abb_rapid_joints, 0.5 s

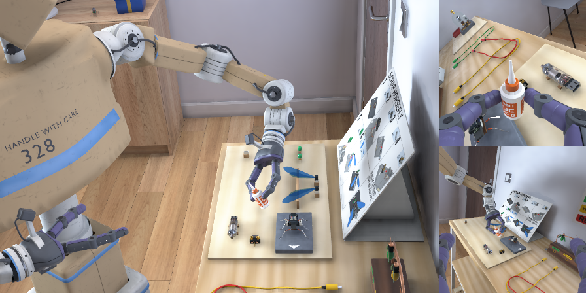R joints 10 46 -3 128 -53 22 140, 324 -120 329, 19 98 -7, 97 -17 15, 126, tips 0 -74 146, 0 74 147. L joints 21 59 -31 67 -66 42 60, 365 339 95, 27 -87 -41, -85 -2 -52, 22, tips 0 20 146, 0 -19 146. Torso joints 555. Base. Camera 1080 -645 1030, -54 64 -54, 80 59 -10
T_ROB_R: MoveAbsJ [10.2,46.0,-2.8,128.4,-53.1,21.6,139.8], vmax, fine, tool0;
T_ROB_R: g_MoveTo 126.1;
T_ROB_R: Set_thumb [0.0,-74.4,146.1];
T_ROB_R: Set_index [0.0,73.6,146.7];
T_ROB_L: MoveAbsJ [21.5,59.4,-31.4,66.9,-65.9,42.3,60.5], vmax, fine, tool0;
T_ROB_L: g_MoveTo 22.0;
T_ROB_L: Set_thumb [0.0,19.5,145.8];
T_ROB_L: Set_index [0.0,-19.1,146.1];
Set_torso [555.4];
Set_base [0.0,0.0,0.0];

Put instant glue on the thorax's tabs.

T_ROB_R: MoveAbsJ [10.4,46.0,-2.9,128.3,-53.2,21.6,139.9], vmax, fine, tool0;
T_ROB_L: MoveAbsJ [-16.5,60.1,-2.1,95.8,-29.7,24.7,40.7], vmax, fine, tool0;
T_ROB_L: g_MoveTo 7.1;
T_ROB_L: Set_thumb [0.0,14.1,144.3];
T_ROB_L: Set_index [0.0,-10.7,143.8];
Set_base [0.2,0.2,0.0];
